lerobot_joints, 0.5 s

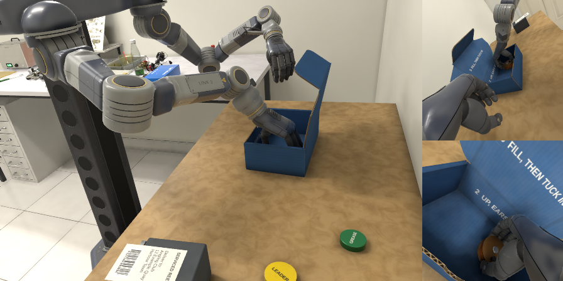R joints 22 77 -100 84 43 -62 70, 566 -33 781, 0 0 -100, 99 12 0, 42, tips 15 15 124, 21 71 125, 4 73 125, -13 69 121, -28 90 109. L joints 61 53 -50 86 89 -90 -54, 497 259 896, 11 -24 -97, -42 87 -26, 23, tips 15 -28 124, 21 -66 126, 4 -66 126, -12 -66 121, -28 -68 109. Torso joints 485. Base. Camera 729 -799 1246, -38 80 -46, 92 37 -12
{"right_j1.pos": 21.8, "right_j2.pos": 77.4, "right_j3.pos": -100.2, "right_j4.pos": 84.5, "right_j5.pos": 42.8, "right_j6.pos": -62.1, "right_j7.pos": 70.5, "right_grip.pos": 43, "right_thumb_x.pos": 14.7, "right_thumb_y.pos": 15.3, "right_thumb_z.pos": 124.2, "right_index_x.pos": 21.4, "right_index_y.pos": 70.9, "right_index_z.pos": 125.2, "right_middle_x.pos": 3.6, "right_middle_y.pos": 73.1, "right_middle_z.pos": 125.0, "right_ring_x.pos": -12.8, "right_ring_y.pos": 69.4, "right_ring_z.pos": 121.3, "right_little_x.pos": -27.8, "right_little_y.pos": 90.2, "right_little_z.pos": 108.9, "left_j1.pos": 61.0, "left_j2.pos": 52.6, "left_j3.pos": -49.6, "left_j4.pos": 86.0, "left_j5.pos": 89.4, "left_j6.pos": -90.2, "left_j7.pos": -53.6, "left_grip.pos": 24, "left_thumb_x.pos": 14.8, "left_thumb_y.pos": -28.0, "left_thumb_z.pos": 124.3, "left_index_x.pos": 20.7, "left_index_y.pos": -65.9, "left_index_z.pos": 125.7, "left_middle_x.pos": 4.0, "left_middle_y.pos": -65.8, "left_middle_z.pos": 125.6, "left_ring_x.pos": -12.4, "left_ring_y.pos": -66.3, "left_ring_z.pos": 121.2, "left_little_x.pos": -27.5, "left_little_y.pos": -68.3, "left_little_z.pos": 109.1, "t1.pos": 485.5, "forward.pos": 0.0, "left.pos": 0.0, "turn_left.pos": 0.0}

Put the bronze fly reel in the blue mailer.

{"right_j1.pos": 21.9, "right_j2.pos": 77.4, "right_j3.pos": -100.2, "right_j4.pos": 84.5, "right_j5.pos": 42.9, "right_j6.pos": -62.2, "right_j7.pos": 70.5, "right_grip.pos": 53, "right_thumb_x.pos": 14.6, "right_thumb_y.pos": 10.1, "right_thumb_z.pos": 124.2, "right_index_x.pos": 21.6, "right_index_y.pos": 76.1, "right_index_z.pos": 125.3, "right_middle_x.pos": 3.5, "right_middle_y.pos": 77.9, "right_middle_z.pos": 125.1, "right_ring_x.pos": -13.0, "right_ring_y.pos": 73.9, "right_ring_z.pos": 121.6, "right_little_x.pos": -27.7, "right_little_y.pos": 94.0, "right_little_z.pos": 106.9, "left_j1.pos": 61.0, "left_j2.pos": 52.6, "left_j3.pos": -49.6, "left_j4.pos": 86.0, "left_j5.pos": 89.4, "left_j6.pos": -90.2, "left_j7.pos": -53.6, "left_grip.pos": 24, "left_thumb_x.pos": 14.9, "left_thumb_y.pos": -28.4, "left_thumb_z.pos": 124.3, "left_index_x.pos": 20.6, "left_index_y.pos": -65.9, "left_index_z.pos": 125.7, "left_middle_x.pos": 4.1, "left_middle_y.pos": -65.2, "left_middle_z.pos": 125.6, "left_ring_x.pos": -12.3, "left_ring_y.pos": -66.3, "left_ring_z.pos": 121.2, "left_little_x.pos": -27.6, "left_little_y.pos": -68.5, "left_little_z.pos": 109.1, "t1.pos": 485.6, "forward.pos": 0.0, "left.pos": 0.0, "turn_left.pos": 0.0}
